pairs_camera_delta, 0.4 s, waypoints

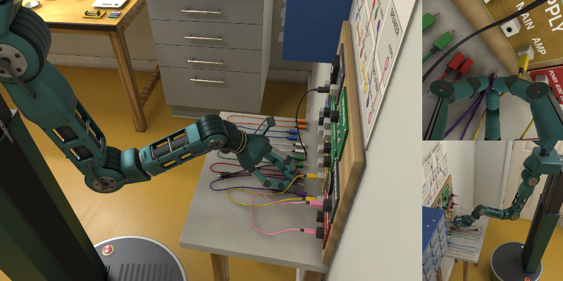R 197 94 903, 81 58 8, -14 32 -94, 9, tips 0 -15 152, 8 5 150, -12 7 152. Camera 746, -6 -72 -69

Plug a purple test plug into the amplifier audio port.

position x=-23 y=-21 z=-13 rotation rx=-1.4 ry=-0.5 rz=-0.1 grip=-9 thumb thumb_x=+0 thumb_y=+5 thumb_z=-2 index index_x=-3 index_y=-2 index_z=-1 middle middle_x=+6 middle_y=-3 middle_z=-3
